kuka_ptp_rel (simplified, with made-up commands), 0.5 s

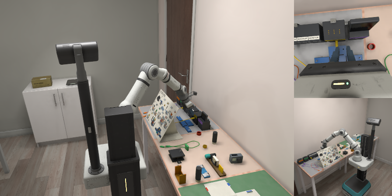R joints 61 36 95 -25 29 47, 338 -595 112, 0 -43 -90, -100 -2 1, 23. Torso joints 453. Base. Camera -1090 49 900, 90 -18 -39, -21 -98 -3

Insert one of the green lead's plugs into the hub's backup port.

PTP_REL {A1 -0.19, A2 0.19, A3 -0.21, A4 -0.24, A5 0.17, A6 0.32}
SET_base({forward -71.3, left 0.0, turn_left 0.00})
